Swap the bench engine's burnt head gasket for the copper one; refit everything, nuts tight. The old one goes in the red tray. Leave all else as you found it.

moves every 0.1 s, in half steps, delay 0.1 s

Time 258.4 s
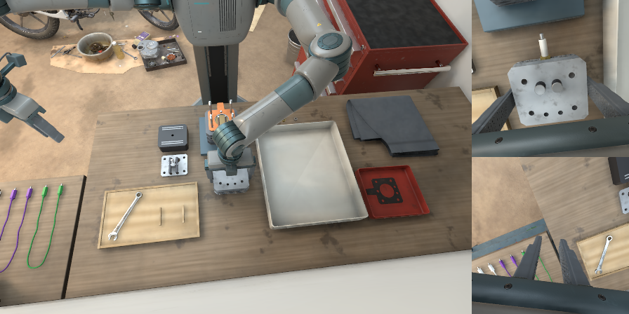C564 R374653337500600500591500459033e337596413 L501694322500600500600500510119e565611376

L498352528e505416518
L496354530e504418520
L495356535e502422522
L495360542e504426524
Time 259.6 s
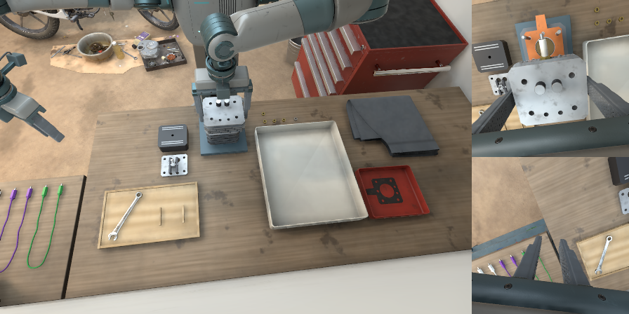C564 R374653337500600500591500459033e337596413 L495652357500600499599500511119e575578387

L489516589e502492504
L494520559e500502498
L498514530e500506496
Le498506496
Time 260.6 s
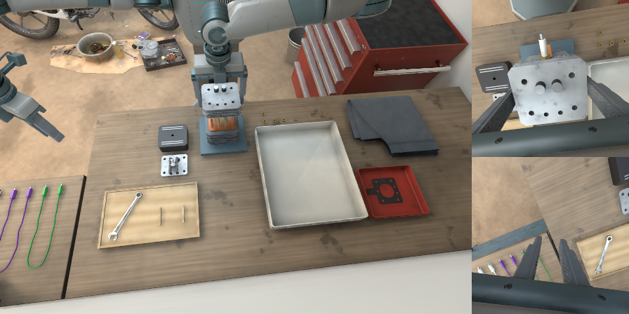C564 R374653337500600500591500459033e337596413 L493656372500600500599500511119e576576388

L502506502
L502510502
L502510504
L502506504
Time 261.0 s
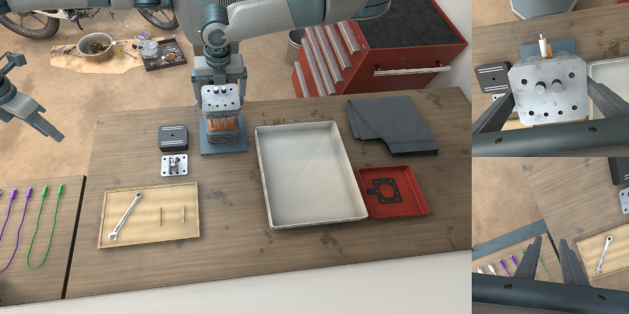C564 R374653337500600500591500459033e337596413 L493658371500600500599500511119e576577388

hold
hold
hold
L502498504
L502502504
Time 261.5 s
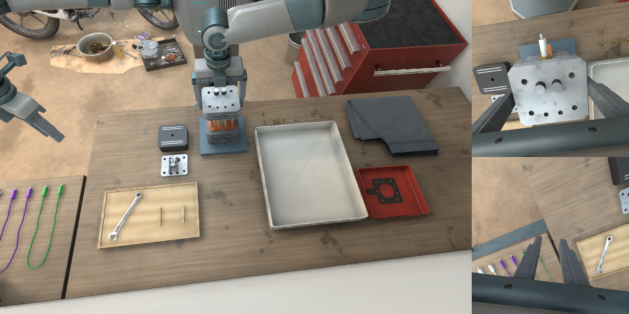C564 R374653337500600500591500459033e337596413 L493659372500600500599500511119e576578387

L502514504
L502526504
L502540504500500500500e493522488
L502548504e493528486
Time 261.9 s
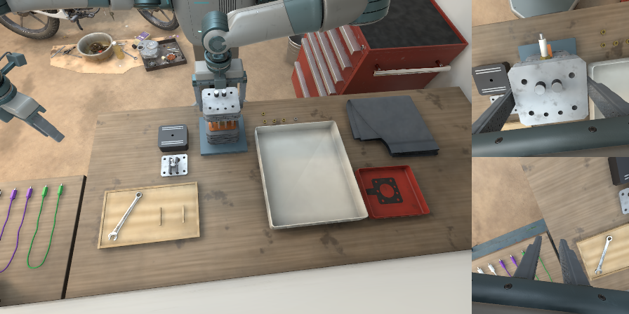C564 R374653337500600500591500459033e337596413 L493662372500600500599500511119e576580387

L502548504e493528486
L502544504e493528486
L502534504e497522490
L502526502e495522490
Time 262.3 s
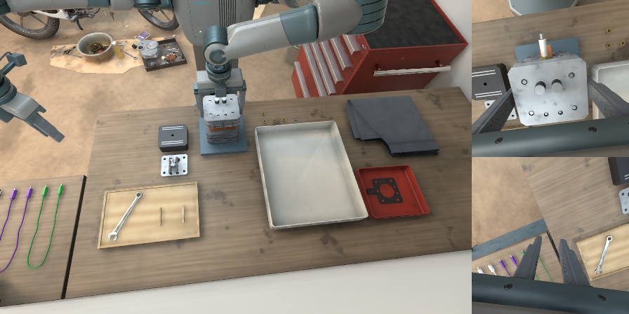C564 R374653337500600500591500459033e337596413 L493670372500600500599500511120e575584385

L502516502e496514494
L502508502e496508496
hold
hold
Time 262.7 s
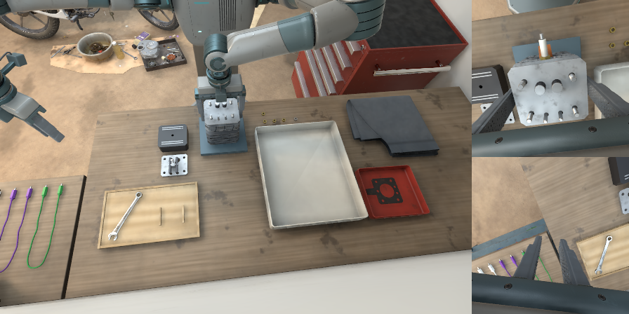C564 R374653337500600500591500459033e337596413 L493675371500600500599500511119e575587384

hold
L502500504500500500510
hold
hold
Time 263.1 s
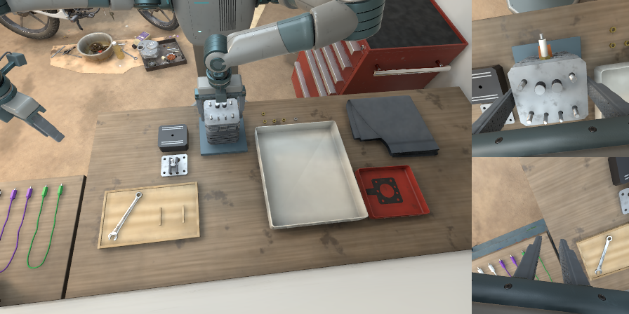C564 R374653337500600500591500459033e337596413 L493675372500600500599500511128e574586384

hold
L502498502
L502484502
L500462502
L498426500
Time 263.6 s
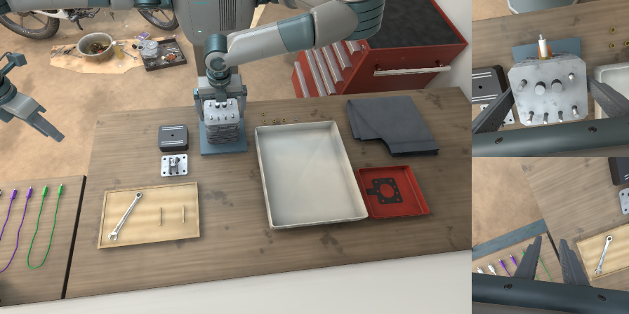C564 R374653337500600500591500459033e337596413 L493675372500600500599500511128e574586384

L492396497e496448520
L468394478e469450512
L438410455500500500485e434464499
L404444427e394492480
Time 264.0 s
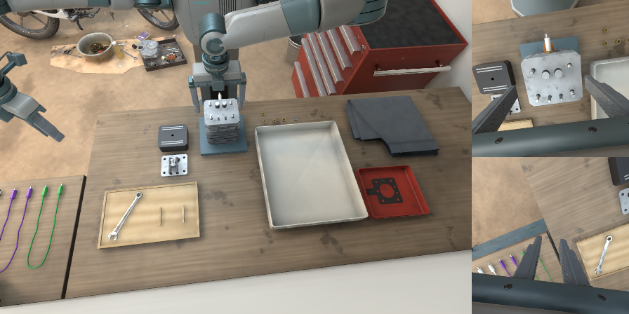C564 R374652337500600500591500459033e337596413 L490660370500600500599500511128e574579386

L379474409e365514470
L370504402e353538465
L372530403e351552469
L389570416e365574470
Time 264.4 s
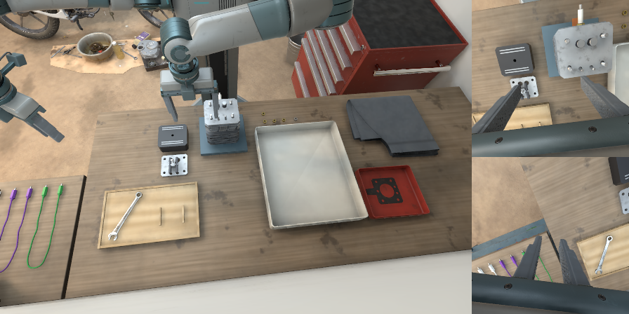C564 R373653337500600500591500459033e337596413 L471656355501600501599499511113e555579383

L404606429496502502500e382588473
L421636440e398602476
L432644445
L447628458
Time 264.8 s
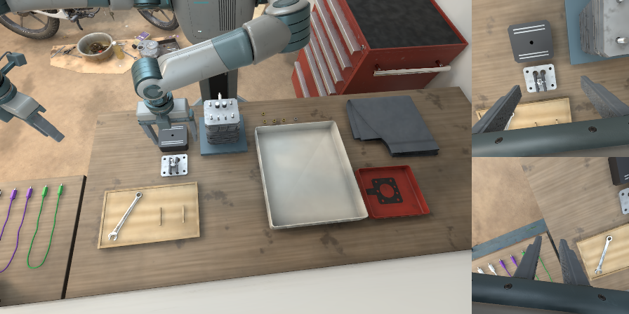C564 R374653337500600500591500459033e337596413 L457669344500600501599499510113e535592378

L462598471
L477560484
hold
hold
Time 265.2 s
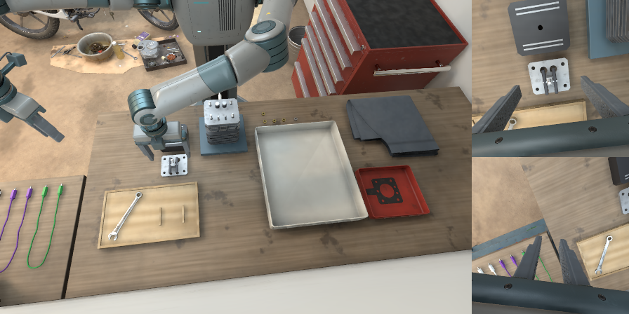C564 R373653337500600500591500459033e337596413 L449687338500600500599500510113e524605377

hold
hold
L502518502
L502540502
L502572502
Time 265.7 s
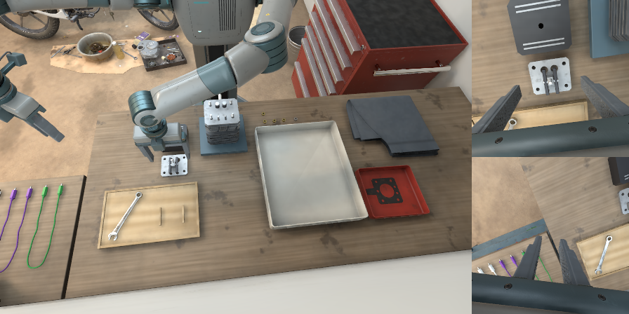C564 R374653337500600500591500459033e337596413 L449688337500600500600500510113e524606377

L502590502
L502584502
L500560504
L502530504
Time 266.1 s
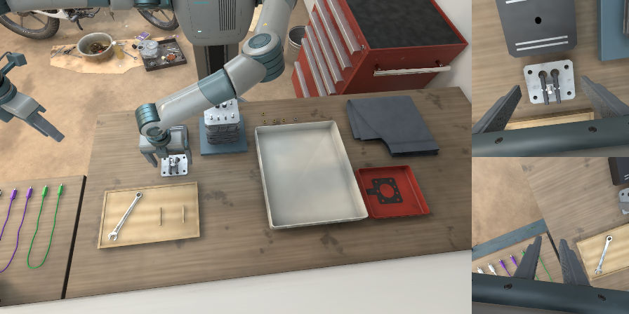C564 R374653337500600500591500459033e337596413 L449702337500600500599500510113e523614376

L502512504
hold
hold
hold
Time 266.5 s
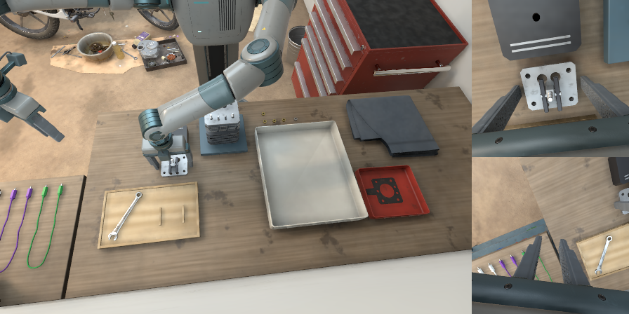C564 R374653337500600500591500459033e337596413 L449706337500600500600500510113e523616376

L502498502500500500466
hold
hold
hold
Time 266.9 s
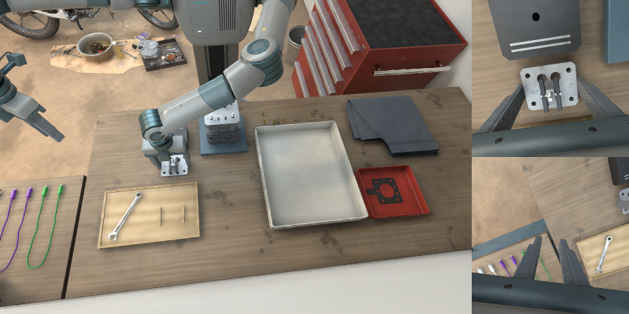C564 R374653337500600500591500459033e337596413 L449706337500600500600500510095e523616376

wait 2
L500486502
L502470504
L502436504
L509402507
L519372517e522422504
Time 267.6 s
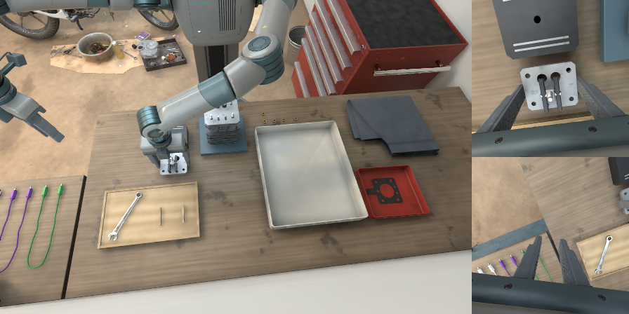C564 R374653337500600500591500459033e337596413 L449701337500600500600500510095e523614376

L534356527e539406507
L547350537e555402510
L555348544e563400515
L566354551
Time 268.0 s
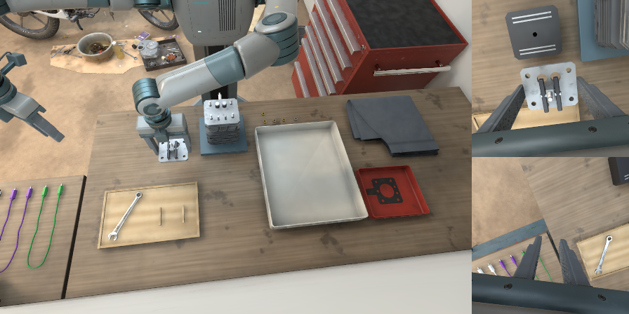C564 R374653337500600500591500459033e337596413 L454679341500600499600500510095e530600377

L575364559
L588390570
L602418578
L617450589502498500500e625450529
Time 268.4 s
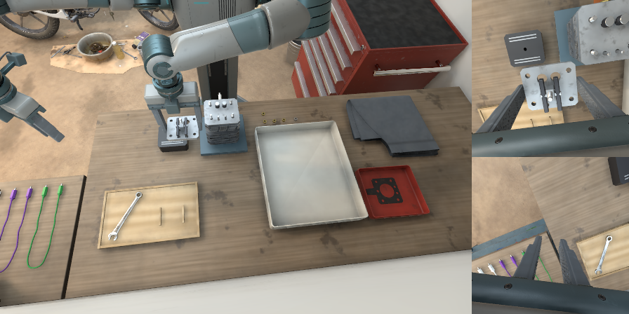C564 R374653337500600500591500459033e337596413 L466658350500600499600501510095e544584380

L626476595
L621498593
L609512586
L579522564
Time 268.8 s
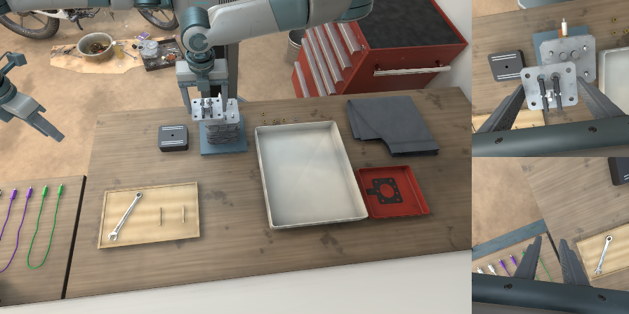C564 R374653337500600500591500459033e337596413 L482654363499600499599501511095e565577385

L549524540
L524518520
L511510509
hold
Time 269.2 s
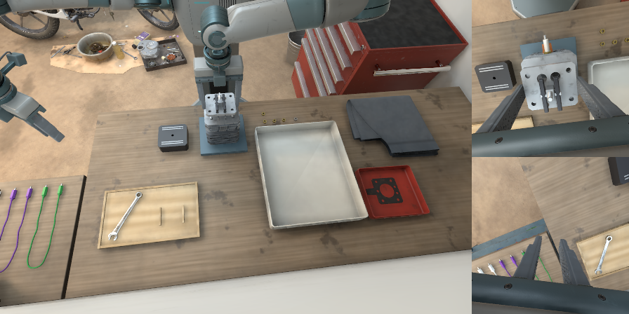C564 R374653337500600500591500459033e337596413 L493658371500600500599500511095e575578387

hold
hold
hold
L502500502
L502504502
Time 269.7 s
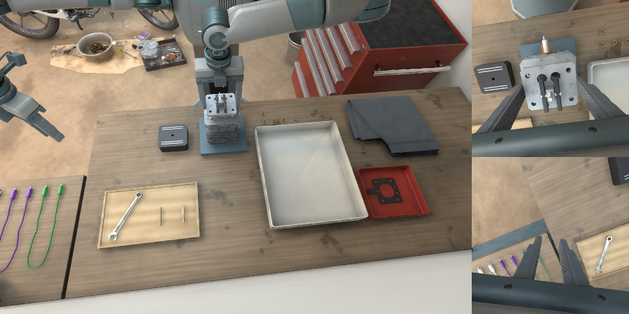C564 R374653337500600500591500459033e337596413 L493659371500600500599500511095e576578387

L502510502
L502512502e498506496
L502512502e496504496
L500508502
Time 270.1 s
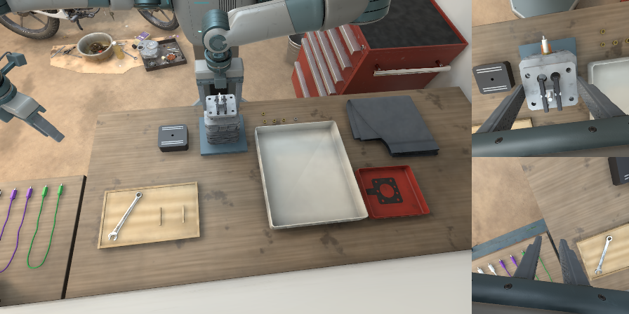C564 R374653337500600500591500459033e337596413 L493660371500600500599500511095e576579387

hold
hold
hold
hold
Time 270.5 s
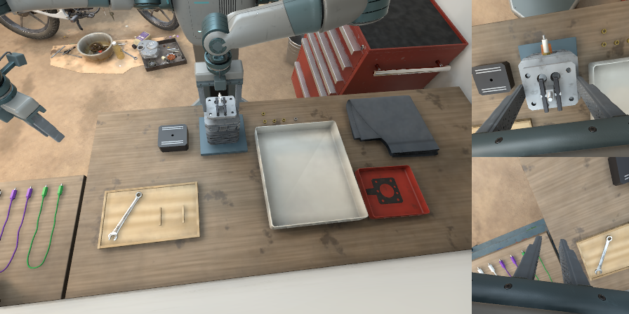C564 R374653337500600500591500459033e337596413 L493662371500600500599500511095e575579387

L502502504
L502508504
L502516502
L502520502
L502516502
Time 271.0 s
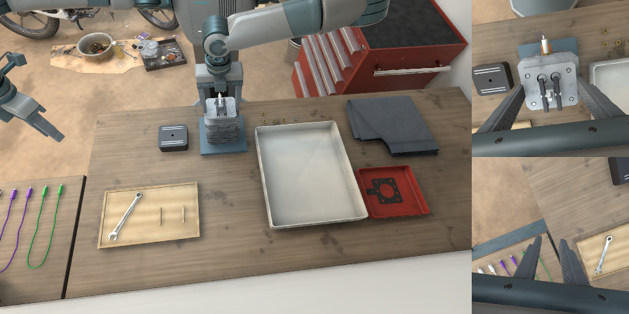C564 R374653337500600500591500459033e337596413 L493664371500600500599500511095e575580386

L502512504
hold
hold
hold
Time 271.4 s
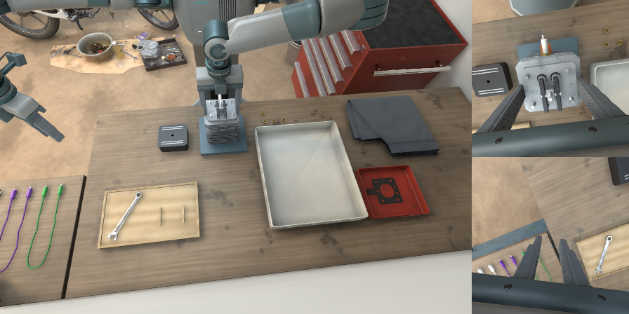C564 R374653337500600500591500459033e337596413 L493666371500600500599500511095e575582386

hold
L502500502498500500517
hold
hold
hold
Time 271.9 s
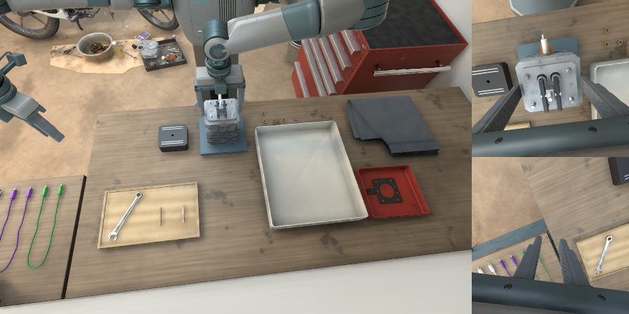C564 R374653337500600500591500459033e337596413 L493666371500600499599500511112e575582386

L500492502
L500480502
L502454504
L506424506500498500500
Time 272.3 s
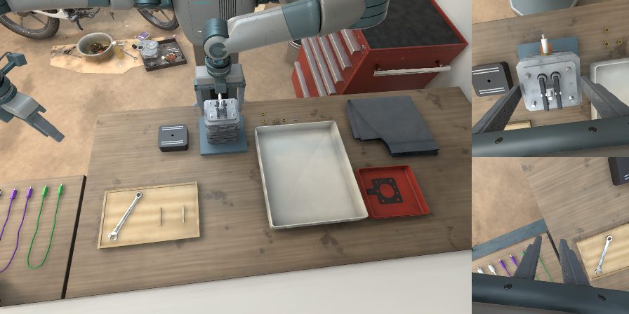C564 R374653337500600500591500459033e337596413 L493665371500600499599500511112e575581386

L525410510500488500500e522452530
L552414518500470502500e546448545
L588442527500450500460e576458554
L619476537502432500460e603472564
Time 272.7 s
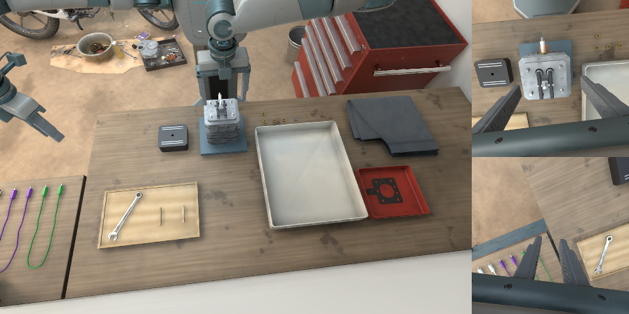C564 R373653337500600500591500459033e337596413 L497652372500600499598501520111e579574390

L636516542502420500460
L638550544502412500460
L634576542500410500465
L627590540500410500500e605536556
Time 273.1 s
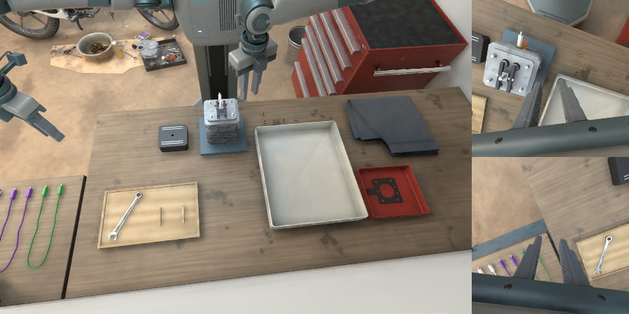C564 R374652337500600500591500459033e337596413 L516653378500600499584501555032e597571401

L623598541500410500500e599542557
L623602541502410500500e595550557
L621602541502410500500e595558559
L621604539502410500500e591566561
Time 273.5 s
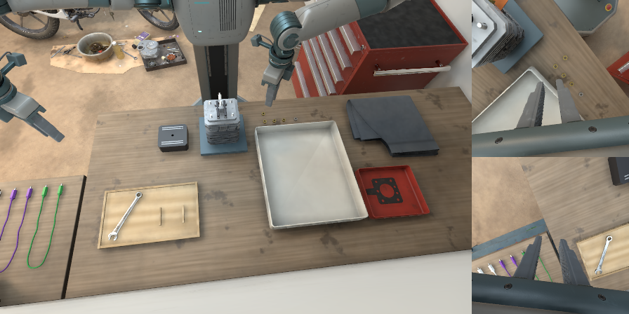C564 R374653337500600500591500459033e337596413 L538670384500600499541501591022e614578411

L609604536500418500500e580570556
L591604531500434500500e563570543
L562592521500454500500
L535574513500474498500
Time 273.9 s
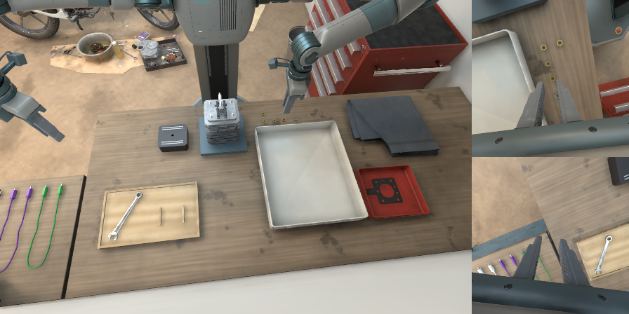C564 R374652337500600500591500459033e337596413 L555687390499600500498500600022e628589420

L515550507500488498500e510544493
L504526504
hold
hold
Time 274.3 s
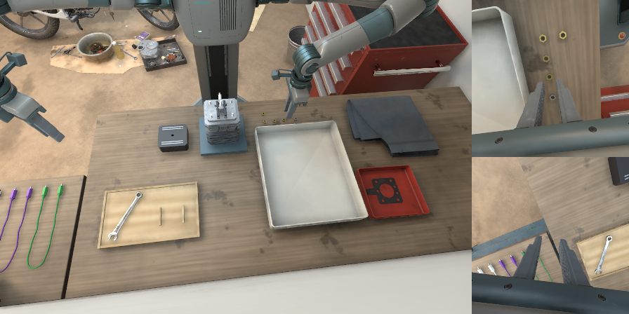C564 R374653337500600500591500459033e337596413 L558696391500600500490500599022e631596421

hold
hold
L502510502
L502524502
L502542502
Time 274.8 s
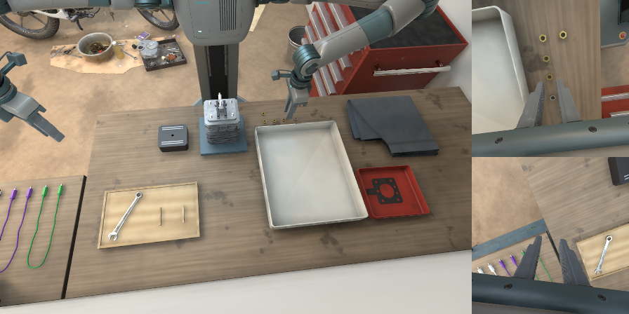C564 R374653337500600500591500459033e337596413 L558697391500600500490500599022e631597421

L500552500e501546484
L500546500e501550486
L500534500e503546492
hold
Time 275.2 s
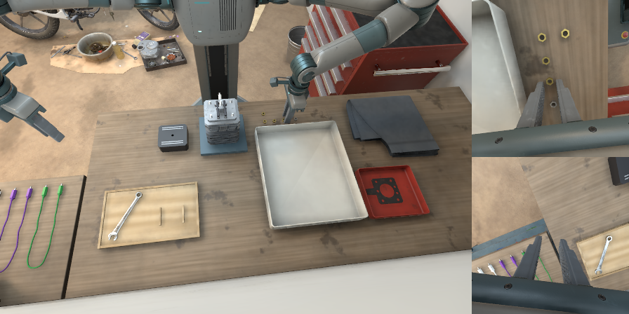C564 R374653337500600500591500459033e337596413 L558704390500600500490500600022e631603419

hold
hold
hold
L500500502500500500477
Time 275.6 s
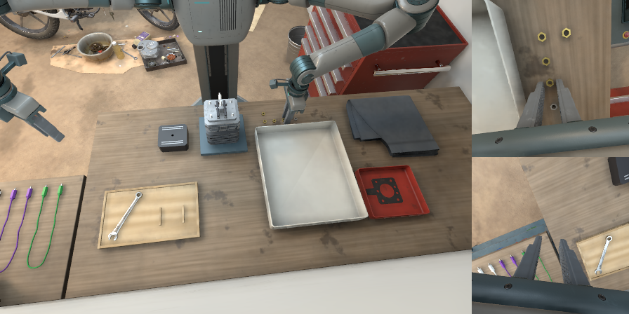C564 R374653337500600500591500459033e337596413 L558706390500600500490500599022e631606419

hold
hold
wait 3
L500482502500498500500
L498462502500494500500
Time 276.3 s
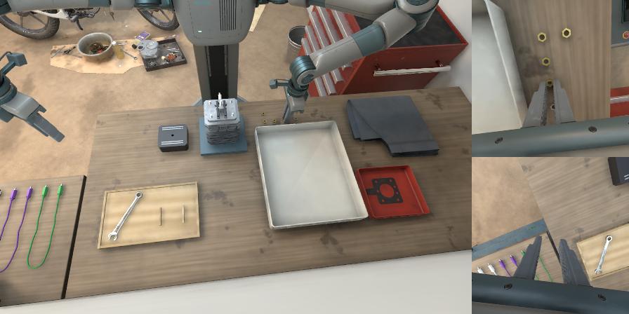C564 R374653337500600500591500459033e337596413 L558706390500600500490500599012e631606419

L490422497500484500500
L475392492500472500500e486436501
L450374480500458500500e464420481
L426374472500448500500e441412458
